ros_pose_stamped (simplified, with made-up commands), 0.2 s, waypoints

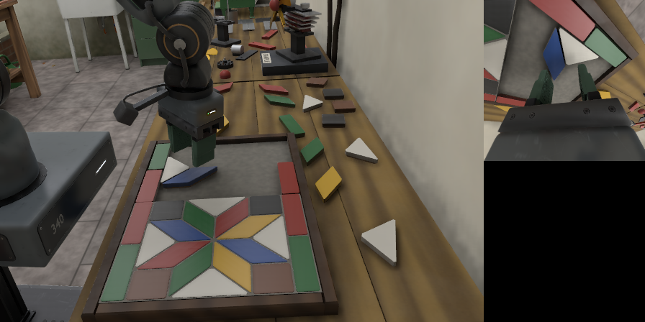R 380 55 49, -10 8 -99, -77 62 13, 45. Camera 541 -527 365, -12 86 -50, 99 10 -6
pose: {position: {x: 0.3803, y: 0.0548, z: 0.0490}, orientation: {x: 0.429, y: -0.901, z: -0.059, w: 0.028}}
gripper: {position: 0.0446}

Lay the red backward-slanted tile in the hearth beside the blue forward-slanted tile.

pose: {position: {x: 0.3802, y: 0.0957, z: 0.0519}, orientation: {x: 0.421, y: -0.905, z: -0.050, w: 0.027}}
gripper: {position: 0.0469}
